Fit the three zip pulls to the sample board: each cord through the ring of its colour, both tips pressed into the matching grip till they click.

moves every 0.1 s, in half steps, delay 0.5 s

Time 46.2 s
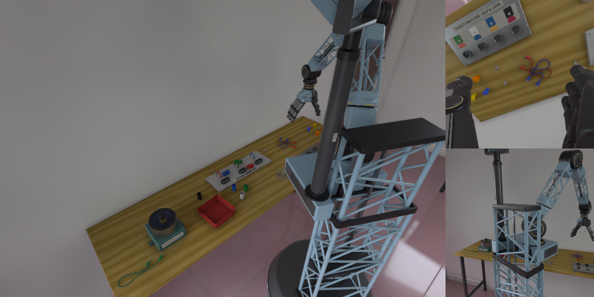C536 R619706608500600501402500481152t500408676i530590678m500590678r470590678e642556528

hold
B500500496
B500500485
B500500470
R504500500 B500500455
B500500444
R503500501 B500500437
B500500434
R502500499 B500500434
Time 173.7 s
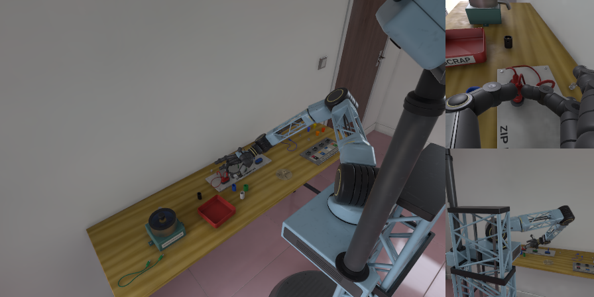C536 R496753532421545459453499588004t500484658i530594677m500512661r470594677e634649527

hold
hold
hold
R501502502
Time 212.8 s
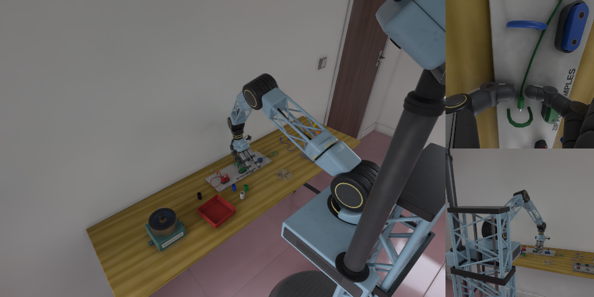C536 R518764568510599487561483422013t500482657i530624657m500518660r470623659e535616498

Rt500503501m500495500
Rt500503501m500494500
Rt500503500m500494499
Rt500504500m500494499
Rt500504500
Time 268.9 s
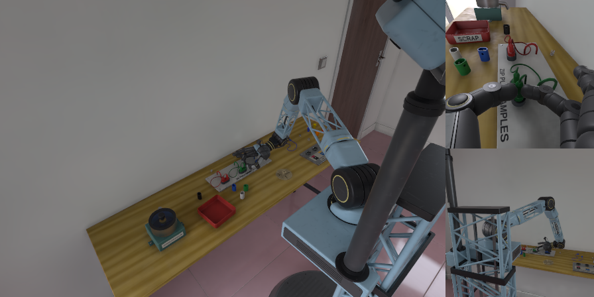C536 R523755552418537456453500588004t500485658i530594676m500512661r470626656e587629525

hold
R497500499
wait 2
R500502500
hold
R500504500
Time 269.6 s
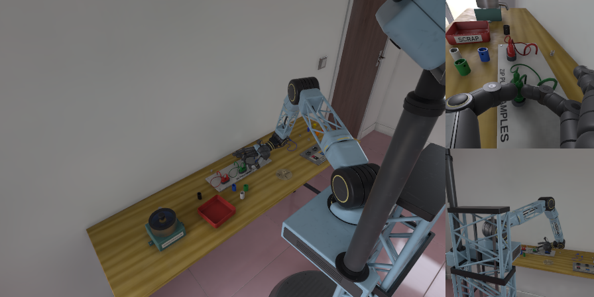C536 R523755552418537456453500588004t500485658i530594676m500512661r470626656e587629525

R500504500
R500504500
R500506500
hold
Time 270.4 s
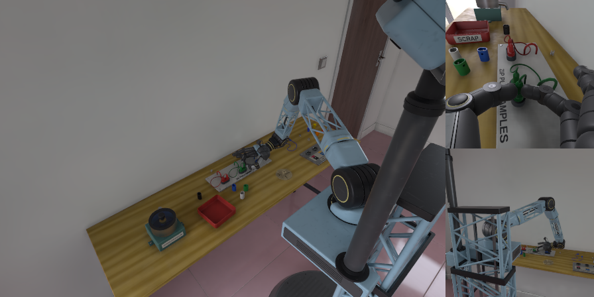C536 R522756552418537456453500588004t500485658i530594676m500512661r470626656e587630525

hold
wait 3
R502502499
R502504499
R500506500
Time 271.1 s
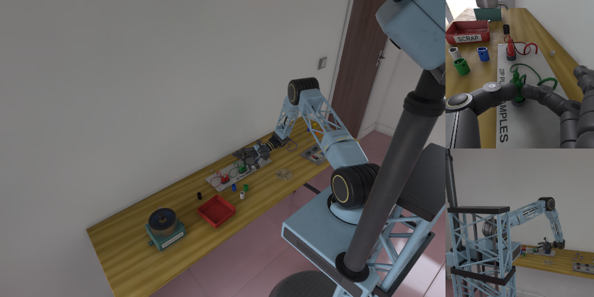C536 R522756552418537456453500588004t500485658i530594676m500512661r470626656e587630525

hold
R500506500
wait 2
Rt500507496m500489494r500501499
Rt500501500m500499500r500499500
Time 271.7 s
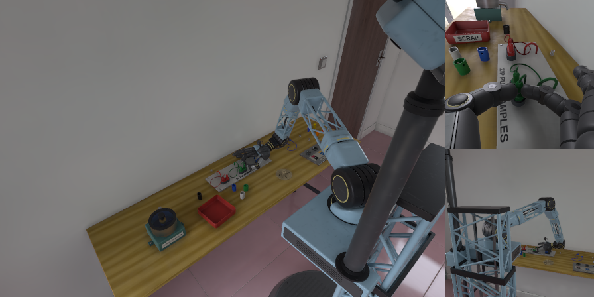C536 R523756552418537456453500588004t500485658i530594676m500512661r470626656e587630525

Rt500499500m500501500r500499500
hold
Rt500498500m500502500r500503497
Rt500497500i500509496m500504500
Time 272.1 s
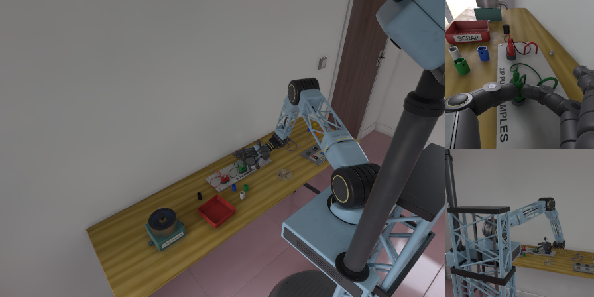C536 R523756552418537456453500588004t500485658i530594676m500512661r470626656e587630526

Rt500496500i500519490m500505499
Rt500498500i500520489
Ri500517488m500502499r500505496
Ri500513490
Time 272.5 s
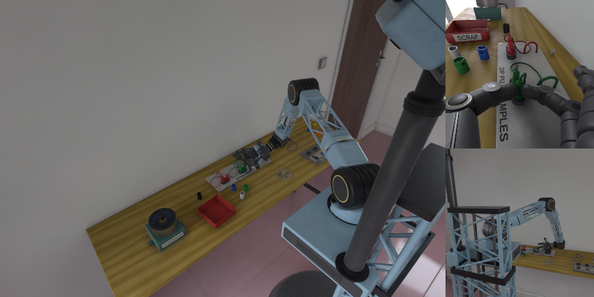C536 R523757552418537456453500588005t500484658i530594676m500512661r470620661e587631526

Ri500509492r500503497
R500498500i500506495
R499492498507500488500i500503497
R496482498519502471500
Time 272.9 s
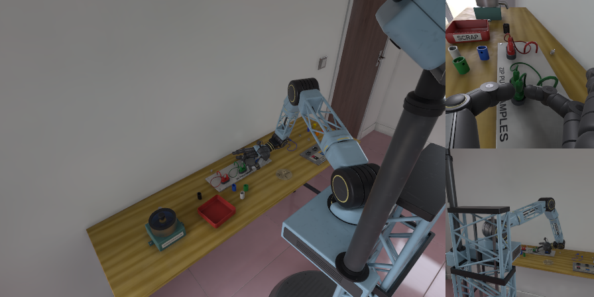C536 R523757552418537456453500588013t500481658i530613667m500517660r470622660e587631526

R494476494527502457500e424384442
R494482494532500446500e403380424
R495490496535500439500e416386418
R496490498535502437500e436396420
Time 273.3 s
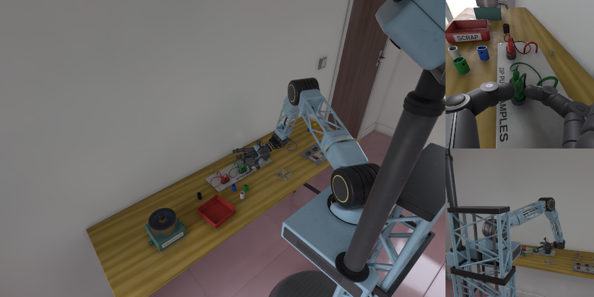C536 R523757552418538457453501588013t500481658i530623658m500517660r470625657e587631526

R499490498535502439500e439414420
R496492498533500448500e433436426
R493494497527500454500e424458430
R497494499525500458500e414474430
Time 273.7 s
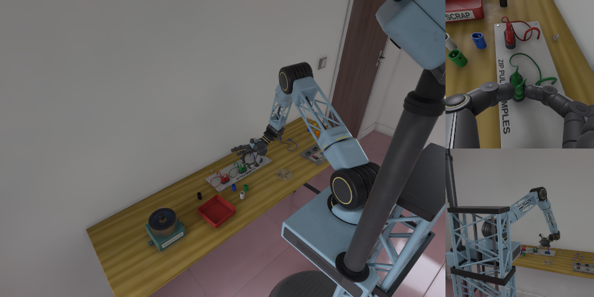C536 R522754552436570468454498589013t500481658i530624657m500517660r470625657e574610515

R497496499524500460500e408486428
R496496498521500463500e407496429
R496496500516500473500
hold
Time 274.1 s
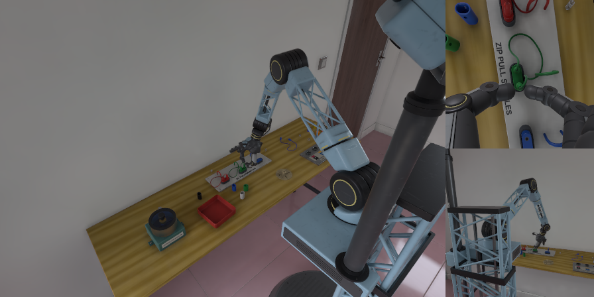C536 R522753551468594489454495589013t500481658i530624657m500517660r470625657e561592499

hold
hold
hold
R499500498
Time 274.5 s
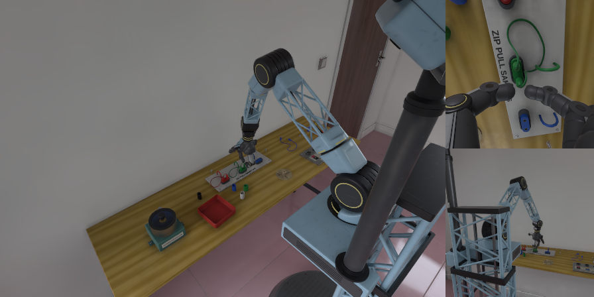C536 R522752552494600504454493588013t500481658i530624657m500517660r470625657e545588486

Rt500503500m500498500
R498500497t500505500m500495500
R495502496
Rt500504500m500495500
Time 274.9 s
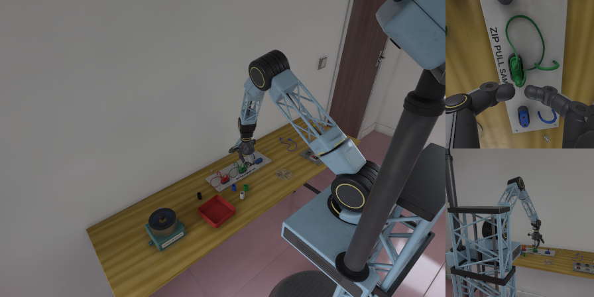C536 R522752552497600506453493588013t500481658i530624657m500517660r470625657e540589482

R499500498t500504500m500495500
Rt500504500m500495500
Rt500504500m500495500
Rt500504500m500495500
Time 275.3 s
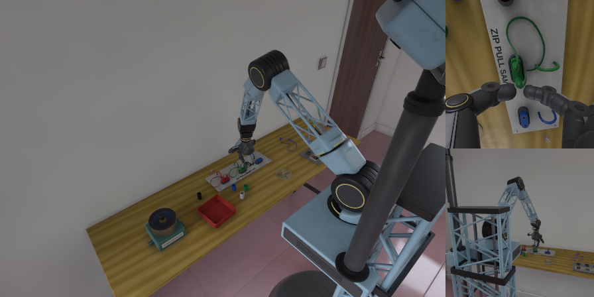C536 R521752551497600506453493588008t500484658i530624657m500515660r470625657e539589482

Rt500505499m500494499
R502504499t500505499m500494499
R502508499t500504497i500499501m500493496r500499501
R500514500t500508494i500496504m500486491r500493506
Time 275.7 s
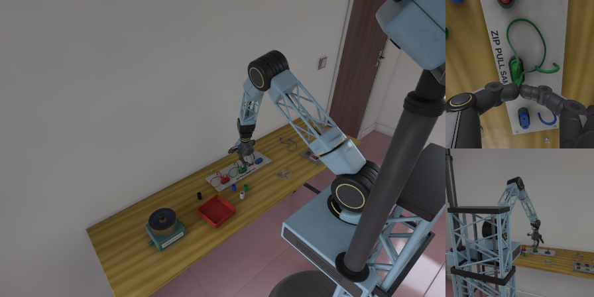C536 R521752551497600506453493588000t500488658i530624657m500509660r470625657e539589482

R500520500t500513491i500493506m500479486
R500526500t500514491i500492506m500478485r500493506
R501530497i500492506m500478486r500492506
R500528500i500492506r500492506
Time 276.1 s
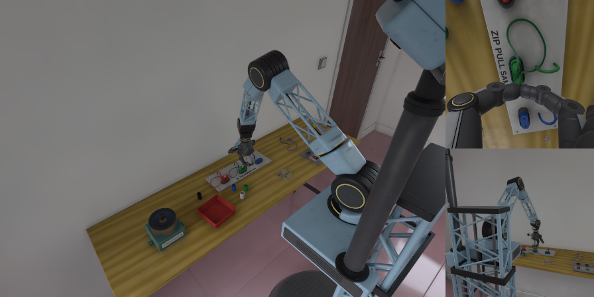C536 R521752551497600506453493588000t500489659i530624657m500509662r470625657e539589482

R500530500t500513493i500492505r500492506
Ri500492505m500478488r500492505
R500528500i500492505r500492505
Ri500492505r500492505
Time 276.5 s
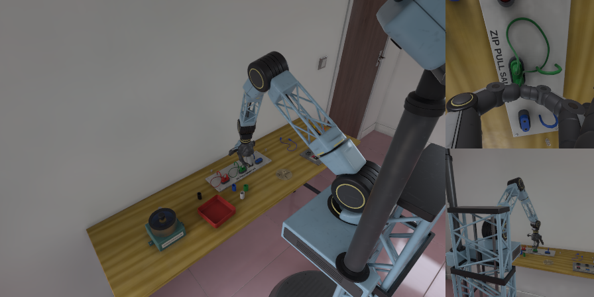C536 R521754551497600506453493588000t500490657i530617663m500508659r470618663e539590483

Ri500492505r500492504
R500526500i500491504
R500520500i500493503
R500512500i500495502r500496502
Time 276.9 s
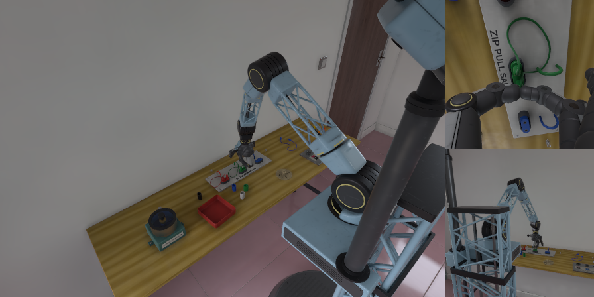C536 R521754551497600506453493588000t500490656i530608669m500508658r470608670e539591483

R500506500r500496502
R500500500
R500498500
R500496500
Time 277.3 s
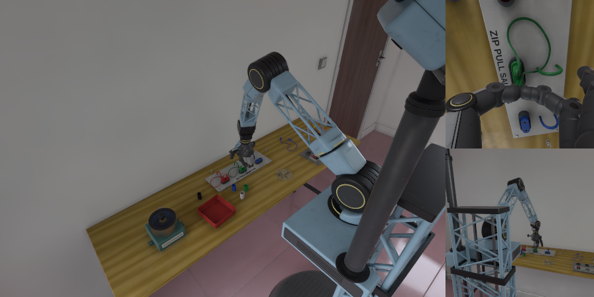C536 R521754551497600506453493588000t500490656i530598675m500508658r470599674e539591483

Rm500478486
hold
hold
Rt500513491i500501500m500480486r500500499
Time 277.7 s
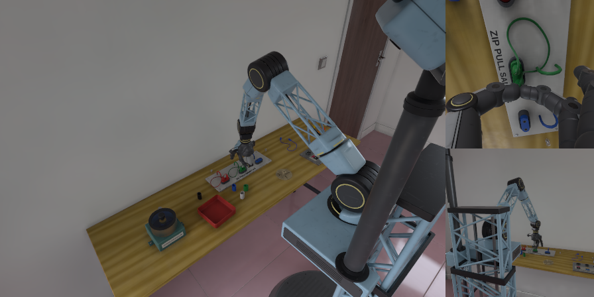C536 R521754551497600506453493588000t500489658i530595676m500508660r470595676e539590483

Rt500506494i500510495m500488491r500510495
Rt500496498i500517491m500502497r500520488
Rt500491499i500525484m500510499r500527483
Rt500490500m500512500r500519487
Ri500514489r500512490
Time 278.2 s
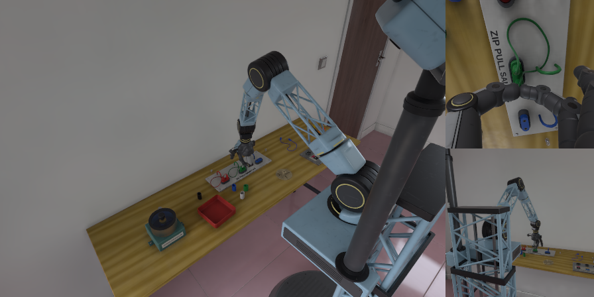C536 R521753551497600506453493588000t500489659i530595676m500508661r470595676e539590482

Rt500496501m500504501
Rt500499500r500503497
R502496499
R502486499
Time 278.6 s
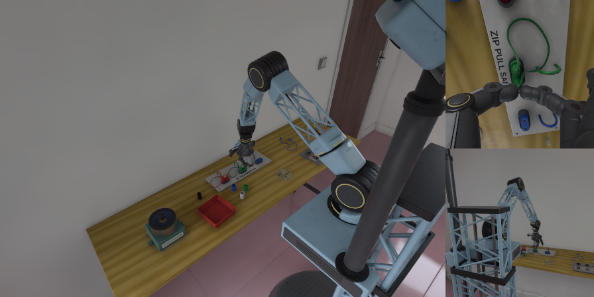C536 R521753551497600506453493588004t500484657i530615665m500512659r470617663e539590482

R506476506
R523470521500494500500
R545470540501488502500
R567476559502480503500
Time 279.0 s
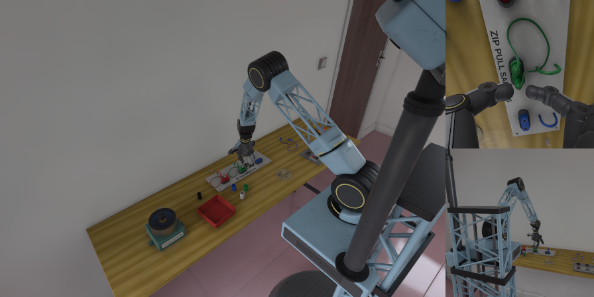C536 R521753551497600506453493588017t500479658i530624657m500519660r470624657e539590482

R579486570502474503500
R581496574502466503500
R582500571503460505500
R578502569504456507500
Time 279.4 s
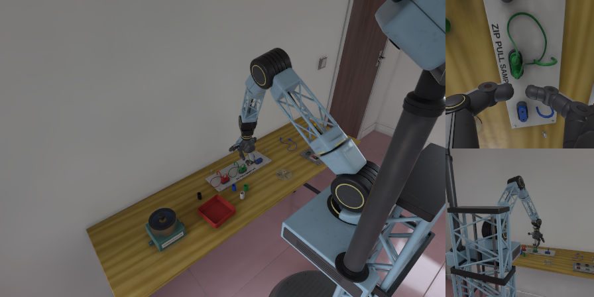C536 R524748554497600506451493587016t500479658i530624657m500519660r470625657e541587482

R576504565504454507500
R574506566506452506500
R575506568509450506500e599524546
R577506567510450508500e601528542
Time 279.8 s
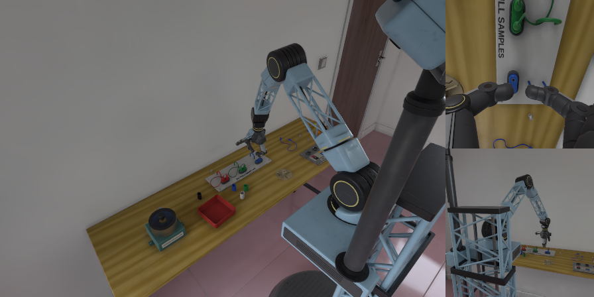C536 R540745569493599507433490574016t500479658i530624657m500519660r470625657e557586492

R578508569512448507500
R580508572513446506500
R583508573513444506500
R584508574514444507500
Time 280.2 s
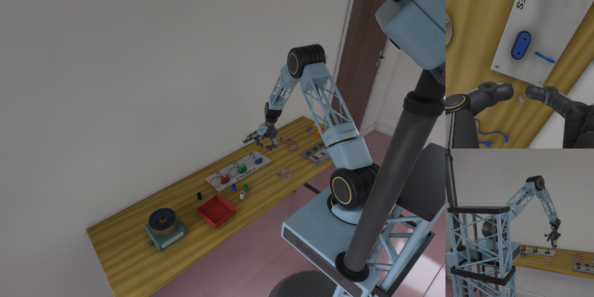C536 R557746584487599507412485545016t500479658i530624657m500519660r470625657e579589504

R584510574514450507500
R583512573515456505500
R578516569512464504500
R573518565509472503500
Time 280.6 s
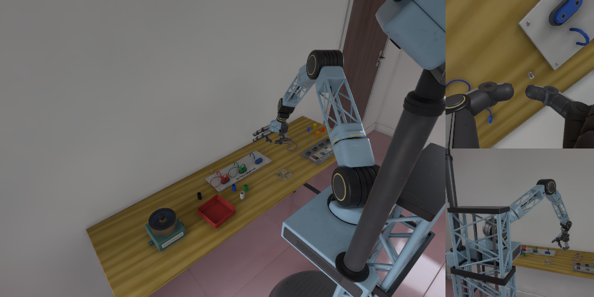C536 R574748599479597508402479506016t500479658i530624657m500519660r470625657e601597512

R567520559508480502500
R558518553508484502500
R542512539506490501500
R528508525503494501500
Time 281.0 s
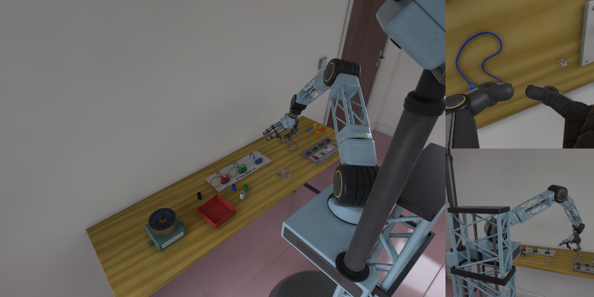C536 R592750615473596509408477468016t500479658i530624657m500519660r470625657e622610519

R509504511
hold
R500498500
hold
